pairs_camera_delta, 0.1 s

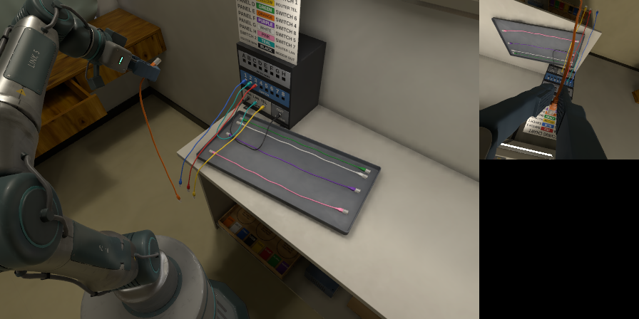R -217 -215 753, 52 10 85, -72 -48 50, 10. Base. Camera 1681, -9 -63 -77

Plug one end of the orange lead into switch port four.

position x=+9 y=+31 z=+47 rotation rx=-5.6 ry=-2.6 rz=-0.1 grip=-9
